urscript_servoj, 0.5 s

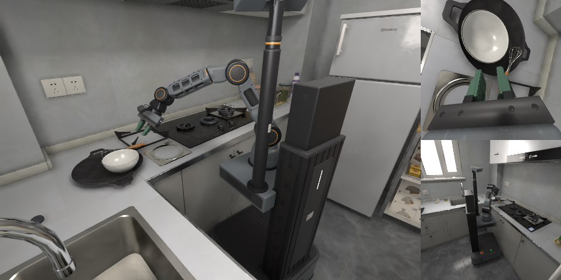R joints -52 23 92 36 35 73, 366 497 151, 8 65 -76, 68 52 51, 25. Torso joints 369. Base. Camera -522 709 512, 75 -50 -44, -56 -83 -1
servoj([-0.9113, 0.3934, 1.6012, 0.6244, 0.6077, 1.2734])
rq_move(187)
set_torso([0.369])
set_base([0.000, 0.000, 0.0000])

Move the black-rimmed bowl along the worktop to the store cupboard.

servoj([-0.9384, 0.4460, 1.5417, 0.4879, 0.6477, 1.0429])
